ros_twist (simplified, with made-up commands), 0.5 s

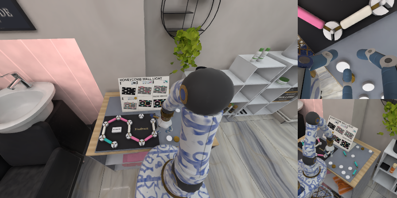R 334 25 82, -2 2 -100, 52 -85 -3, 41, tips 0 -28 147, 25 14 147, -25 14 147. Base. Head -4 47. Camera 19 146 748, 68 -5 -73, -7 -100 0

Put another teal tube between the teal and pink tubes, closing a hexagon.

twist: {linear: {x: 0.022, y: -0.291, z: 0.001}, angular: {x: -0.03, y: -0.02, z: -0.41}}
gripper: {position: 0.041}
thumb: {thumb_x: 0.000, thumb_y: 0.000, thumb_z: 0.000}
index: {index_x: 0.000, index_y: 0.000, index_z: 0.000}
middle: {middle_x: 0.000, middle_y: 0.000, middle_z: 0.000}
cmd_vel: {linear: {x: 0.000, y: 0.000}, angular: {z: 0.000}}
head: {pan: 0.00, tilt: 0.00}
